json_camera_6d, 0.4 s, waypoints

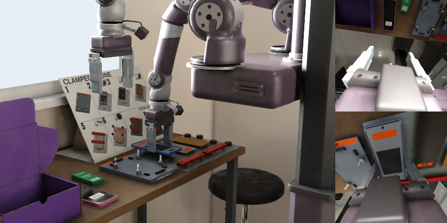R -25 111 1583, 0 98 21, 60 -17 78, 76. L -136 -65 1189, 0 98 22, 64 -16 75, 94. Base. Camera 497, 0 -98 -22
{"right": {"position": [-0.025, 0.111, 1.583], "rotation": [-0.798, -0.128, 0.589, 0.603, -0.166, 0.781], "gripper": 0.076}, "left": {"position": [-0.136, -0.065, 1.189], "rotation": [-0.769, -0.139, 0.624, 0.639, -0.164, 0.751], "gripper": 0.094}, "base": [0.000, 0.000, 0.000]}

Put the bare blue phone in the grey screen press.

{"right": {"position": [-0.042, 0.090, 1.535], "rotation": [-0.798, -0.126, 0.589, 0.602, -0.167, 0.781], "gripper": 0.066}, "left": {"position": [-0.136, -0.065, 1.189], "rotation": [-0.769, -0.139, 0.624, 0.639, -0.164, 0.751], "gripper": 0.094}, "base": [0.000, 0.000, 0.000]}
